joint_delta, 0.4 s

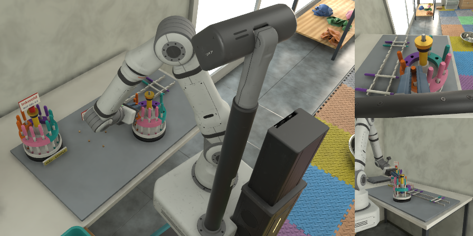R joints -46 20 130 -55 78 152, 402 95 171, 30 -83 -47, -94 -35 0, 9. Torso joints 402. Base. Camera -361 610 1033, 51 -49 -70, -64 -76 6

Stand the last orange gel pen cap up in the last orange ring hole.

R500500500500500500515 B500500500
